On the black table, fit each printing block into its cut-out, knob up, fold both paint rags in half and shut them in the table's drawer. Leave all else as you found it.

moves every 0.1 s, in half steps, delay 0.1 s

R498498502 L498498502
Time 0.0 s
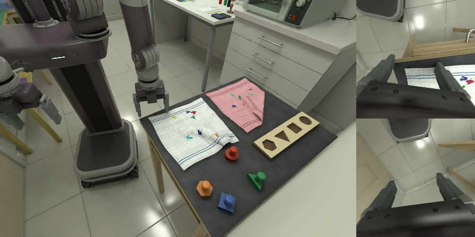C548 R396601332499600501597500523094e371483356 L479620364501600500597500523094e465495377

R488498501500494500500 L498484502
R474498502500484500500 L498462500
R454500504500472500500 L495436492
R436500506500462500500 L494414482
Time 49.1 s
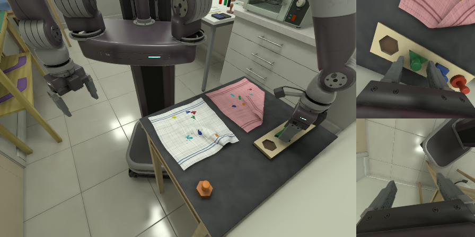C548 R420602354500600500555500584094e420477374 L595612335499600501563500578055e560503366

L460442481500502500500
L436464464
L417490451500502502500
L409502448500502502500
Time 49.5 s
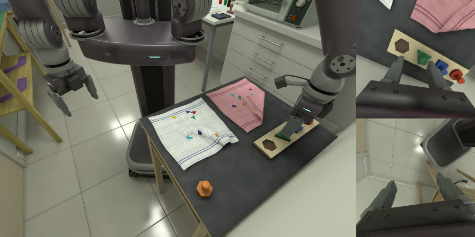C548 R420602355500600500555500584094e420477374 L588602331500600500564500577055e553495366

L409502446500502500500
L409502446500504500500
L407502446
L407502446498502500500
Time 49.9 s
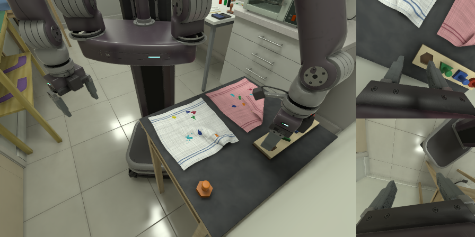C548 R420602354500600500555500584094e420477374 L569603319500600501565499576055e543495359

L409502446498502500500
L409502446
L409502446498502502500
L409502446498504502500
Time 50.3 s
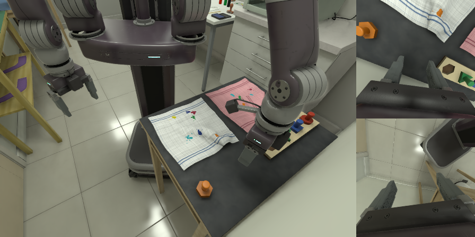C548 R420602354500600500555500584094e420477374 L550603308500600501566499575055e533496353

L409502446
L411502448500502500500
L419504451500502500500
L436502462498502500500
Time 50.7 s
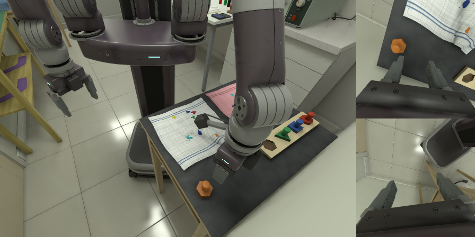C548 R420602354500600500555500584094e420477374 L532604296500600501568499574055e523500346

L455502474
L477500488
hold
hold
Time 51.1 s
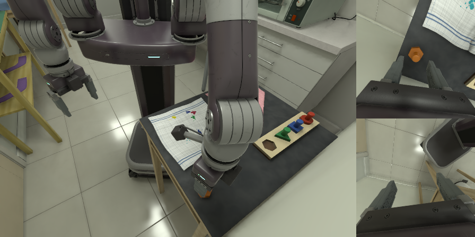C548 R420602354500600500555500584094e420477374 L522604290500600500568500573055e517503343

hold
hold
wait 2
L502498502
hold
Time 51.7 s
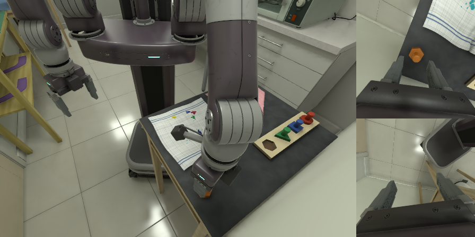C548 R420602354500600500555500584094e420477374 L522604290500600500568500573055e517503343

hold
L498502502
L500522502
L502544502
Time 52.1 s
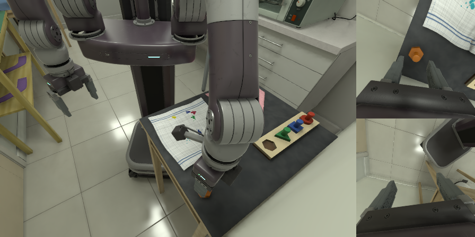C548 R420602354500600500555500584094e420477374 L522605290500600500568500573055e517503343

L502552502
L502548502
L500528502
hold
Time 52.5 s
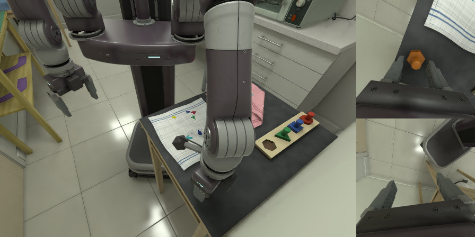C548 R420602354500600500555500584094e420477374 L523615290500600500568500573055e518510340

hold
hold
L500498502500500500460
L500498502500500500460
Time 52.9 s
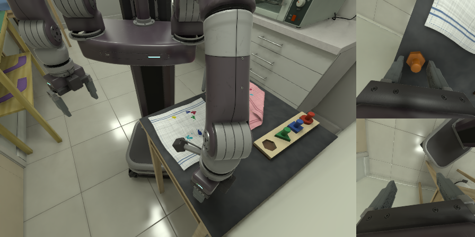C548 R420602354500600500555500584094e420477374 L523616290500600500568500573055e518511340

L500498502500500500460
L500498502500500500478
hold
hold
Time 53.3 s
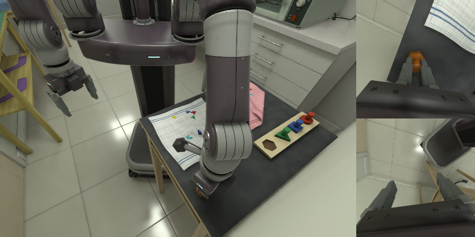C548 R420602354500600500555500584094e420477374 L523616290500600500568500573020e518511340

L500494500
L500474500
L502454504500502500500
L522440516500508500500
L545440532500514500500
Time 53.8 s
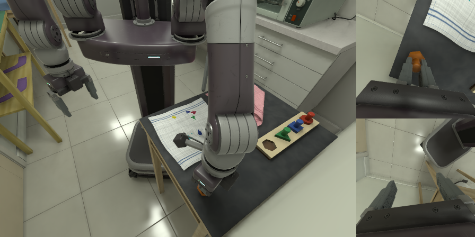C548 R420602354500600500555500584094e420477374 L523610290500600500569500572020e518507341

L570460546500522500500
L585484555502528500500
L594498558502530500500
L594500558500530500500
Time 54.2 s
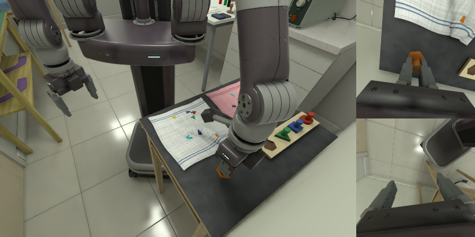C548 R420602354500600500555500584094e420477374 L538603300499600500580501560020e525499348

L594500560500530500500
L594498560500530498500
L592500560502530498500
L585504557502528498500
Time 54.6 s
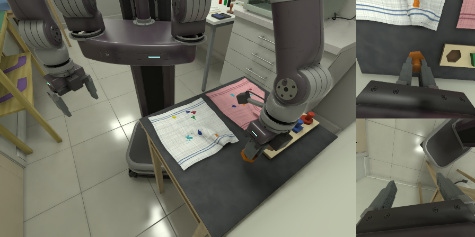C548 R420602354500600500555500584094e420477374 L560604313499600500592501539020e539496356

L575510548500518498500
L562514539500508498500
L549516532
L539514527
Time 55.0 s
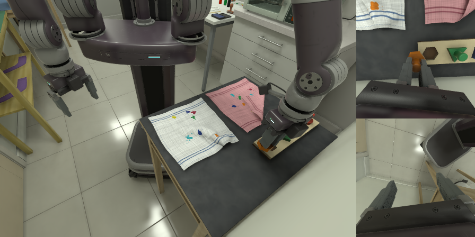C548 R420602354500600500555500584094e420477374 L572606321500600500595500531020e545497359

L522508516
L507502507500500500500
hold
hold
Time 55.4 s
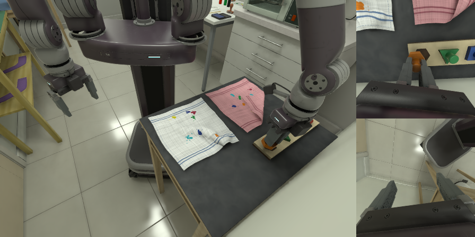C548 R420602354500600500555500584094e420477374 L577608324500600500595500531020e549498360

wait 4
L496496500
hold
L498498502
hold
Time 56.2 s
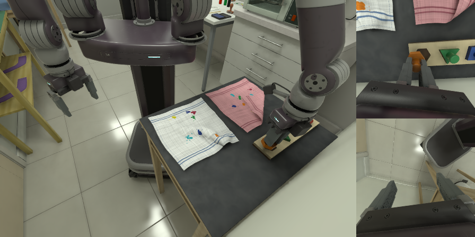C548 R420602354500600500555500584094e420477374 L576608323500600500595500531020e548498360

L500500504
L504502504
L507502505
L507502507
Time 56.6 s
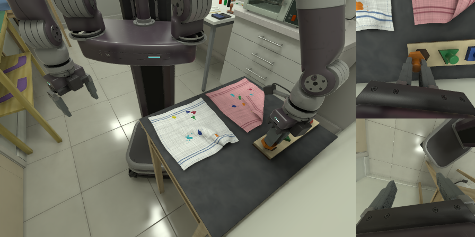C548 R420602354500600500555500584094e420477374 L577609324500600500595500531020e549499360

L507504507
L507504507
L509504505
L509504505
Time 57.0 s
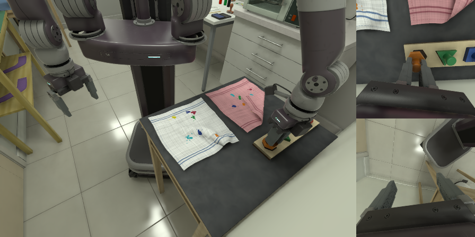C548 R420602354500600500555500584094e420477374 L579610325500600500595500531020e550500360

L507504507
L503506506
L500508504
L500508502
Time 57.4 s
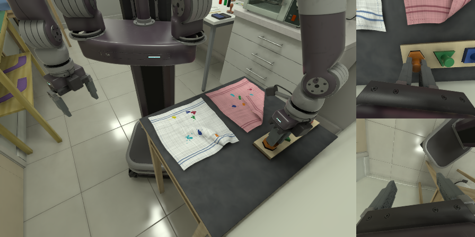C548 R420602354500600500555500584094e420477374 L580611326500600500595500531020e551501360

L498508502
L498510502
L498510502
L498510502
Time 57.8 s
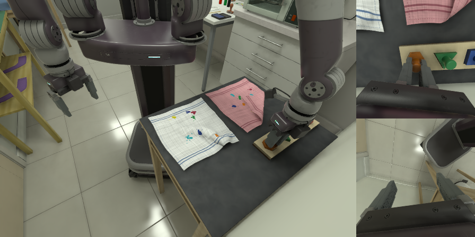C548 R420602354500600500555500584094e420477374 L580614326500600500595500531020e552502360

L498508502
L500498502
L500498502
hold
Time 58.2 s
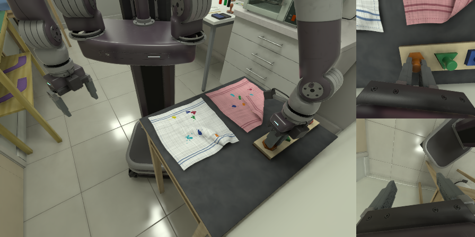C548 R420602354500600500555500584094e420477374 L580614326500600500595500531020e552503360

hold
L498498502
hold
R498498502500500500460 L498498502500500500524
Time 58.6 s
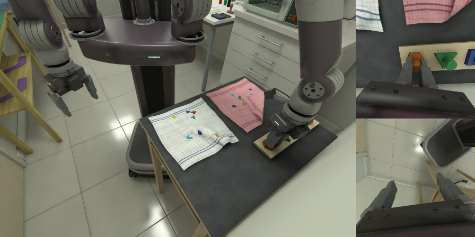C548 R420602354500600500555500584094e420477374 L580614326500600500595500531020e552503360

R498498502500500500460
R498500502500500500460
R498500502500500500488
R498498500 L498496500
